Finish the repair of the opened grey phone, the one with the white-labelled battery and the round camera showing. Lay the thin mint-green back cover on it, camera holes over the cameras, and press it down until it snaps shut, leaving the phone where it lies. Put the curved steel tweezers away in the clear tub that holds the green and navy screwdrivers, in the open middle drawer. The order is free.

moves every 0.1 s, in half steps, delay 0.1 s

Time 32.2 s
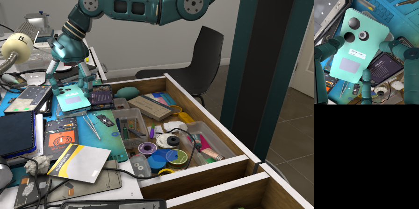C529 R441575411497600498592503540075t500446655i530518652m457525652e524515426

Rt500504500i498499500m499500500
R500500500t500501500i499500500m500500501
Rt500499500i501501500m499501500
Rt500498500i502501500m498501500
Rt500497500i503502500m497502500
Rt500496500i503502500m497502500
Rt500490499i511506500m492504500
Rt500484499i520511500m489507500
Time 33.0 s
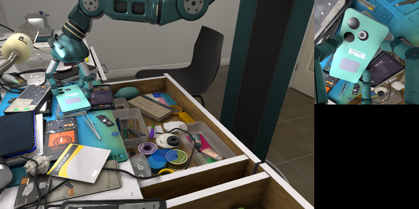C529 R441575411497600498592503540085t500441655i535520653m453527653e524515426

Rt500486499i522513500
Rt500492498
Rt500499498
Rt500502499
R500494500t500503500
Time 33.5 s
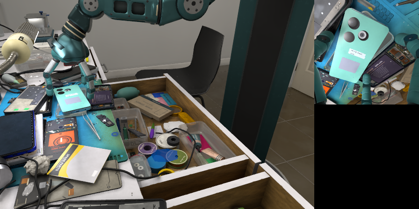C529 R441575411497600498592503540117t500429652i556532653m443533653e524515426

R500484500t500504500
R500482500t500504500
hold
hold
hold
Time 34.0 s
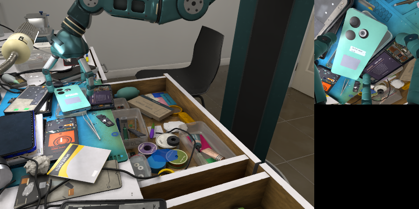C529 R441573411497600498592503540114t500434652i556533653m443533653e524515426

R500500496t500505500i496498500m504498500
R499500491501500498500t500511500i491495500m509495500
R499500487t500511500i490494500m509495500
R499500487503500499500t500508500i490494500m509495500
R500502485t500505500i490494500m510494500
R498502484501500498500t500504500i490494500m510494500
